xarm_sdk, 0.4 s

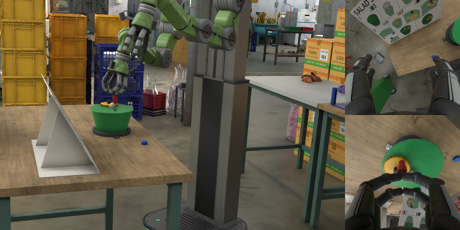R 491 -77 158, 34 3 -94, -9 100 0, 0, tips 18 -8 131, 18 6 131, -18 6 132, -18 -7 132. L 631 247 371, 34 3 -94, -72 -63 -28, 126, tips 18 74 147, 18 -74 147, -18 -74 147, -18 74 147. Base. Camera 1699 1610 572, -66 -71 -23, -74 67 5
right.set_servo_cartesian([491.2, -76.8, 158.3, 179.8, 20.0, -174.9])
right.set_gripper_position(0)
right.move_thumb(18.0, -7.6, 131.5)
right.move_index(18.4, 5.7, 131.5)
right.move_middle(-18.4, 6.4, 131.9)
right.move_ring(-18.4, -6.7, 131.7)
left.set_servo_cartesian([630.7, 247.0, 370.6, -163.5, -11.2, -52.0])
left.set_gripper_position(850)
left.move_thumb(18.4, 74.0, 146.6)
left.move_index(18.4, -74.1, 146.5)
left.move_middle(-18.4, -74.1, 146.5)
left.move_ring(-18.4, 74.1, 146.5)
base.move(0.0, 0.0, 0.0)

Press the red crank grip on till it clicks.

right.set_servo_cartesian([491.8, -76.3, 150.4, 179.8, 20.0, -174.9])
right.move_thumb(18.0, -5.7, 129.4)
right.move_index(18.4, 1.2, 128.5)
right.move_middle(-18.4, 0.9, 128.9)
right.move_ring(-18.4, -1.2, 128.7)
left.set_servo_cartesian([630.6, 246.8, 370.7, -163.5, -11.2, -52.0])
base.move(-0.1, 0.0, 0.0)
